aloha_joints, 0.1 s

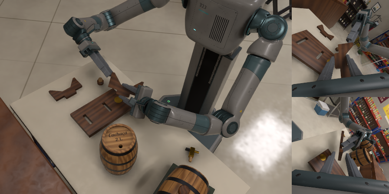R joints 19 45 -2 109 -73 86 -100, 526 -256 176, 10 88 -46, 70 26 66, 40. L joints 43 7 -40 91 -92 80 5, 540 -158 141, -27 -85 -44, -63 -19 75, 44. Torso joints 752. Base. Camera 1167 328 1101, -54 -32 -78, -59 80 8
[0.747, 0.130, -0.690, 1.591, -1.604, 1.403, 0.092, 0.34, 0.336, 0.792, -0.027, 1.902, -1.276, 1.498, -1.752, 0.31, 0.752, 0.000, 0.000, 0.000]

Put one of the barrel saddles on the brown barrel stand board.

[0.747, 0.130, -0.689, 1.591, -1.604, 1.403, 0.092, 0.27, 0.344, 0.737, -0.090, 1.930, -1.351, 1.453, -1.726, 0.31, 0.752, 0.000, 0.000, 0.000]
